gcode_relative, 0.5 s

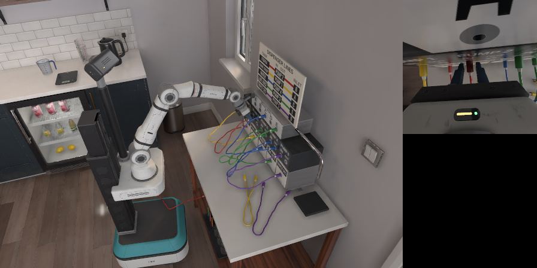R 735 124 972, 50 8 -86, 15 -99 0, 28. Base. Camera 333 -1244 1997, 6 78 -63, 99 -12 -6

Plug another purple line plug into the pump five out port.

G91 G1 X-32.0 Y-44.0 Z73.5 A-0.4 B2.3 C4.6 S27.7
